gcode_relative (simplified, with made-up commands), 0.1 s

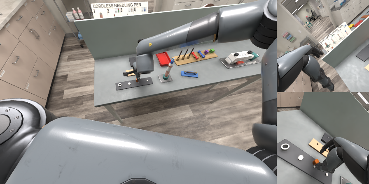R 493 86 67, 1 -1 -100, 93 37 1, 21, tips 17 21 124, 26 72 125, 6 44 75, -13 40 67. L 500 362 451, 0 0 -100, -97 -26 0, 96, tips 17 13 122, 29 -106 123, 6 -107 125, -18 -107 121. Base. Head 10 62. Camera 114 11 550, 47 8 -88, 17 -98 0

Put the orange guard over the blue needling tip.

T1 G91 G1 X0.2 Y-0.3 Z-0.3 A0.0 B0.0 C0.0 S21.0
